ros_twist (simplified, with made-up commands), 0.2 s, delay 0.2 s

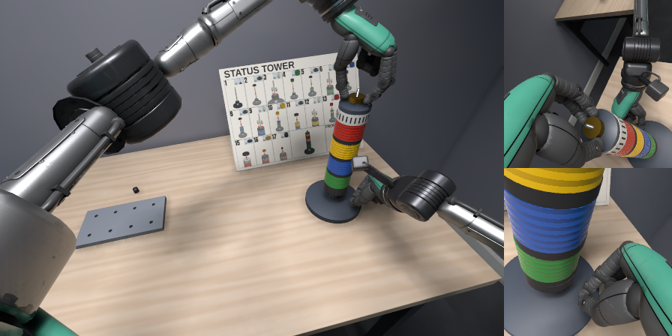R 593 -6 791, 4 39 -92, 100 -7 1, 0, tips 13 42 123, 17 50 125, 6 45 63, -10 43 56, -22 42 51. L 601 44 1057, 1 1 -100, 1 100 1, 24, tips 15 -26 124, 24 -66 125, 6 -65 125, -10 -41 56, -22 -41 51. Base. Head 25 33. Camera 154 37 1258, 66 35 -66, 41 -91 -7

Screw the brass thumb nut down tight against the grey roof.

right_twist: {linear: {x: 0.000, y: 0.000, z: 0.000}, angular: {x: 0.00, y: 0.00, z: 0.00}}
right_gripper: {position: 0.000}
right_thumb: {thumb_x: 0.000, thumb_y: 0.000, thumb_z: 0.000}
right_index: {index_x: 0.000, index_y: 0.000, index_z: 0.000}
right_middle: {middle_x: 0.000, middle_y: 0.000, middle_z: 0.000}
right_ring: {ring_x: 0.000, ring_y: 0.000, ring_z: 0.000}
right_little: {little_x: 0.000, little_y: 0.000, little_z: 0.000}
left_twist: {linear: {x: 0.000, y: -0.001, z: 0.002}, angular: {x: -0.05, y: -0.01, z: 1.96}}
left_gripper: {position: 0.030}
left_thumb: {thumb_x: 0.000, thumb_y: 0.000, thumb_z: 0.000}
left_index: {index_x: 0.000, index_y: 0.000, index_z: 0.000}
left_middle: {middle_x: 0.000, middle_y: 0.000, middle_z: 0.000}
left_ring: {ring_x: 0.000, ring_y: 0.002, ring_z: 0.020}
left_little: {little_x: 0.003, little_y: 0.011, little_z: 0.021}
cmd_vel: {linear: {x: 0.000, y: 0.000}, angular: {z: 0.00}}
head: {pan: 0.00, tilt: 0.00}
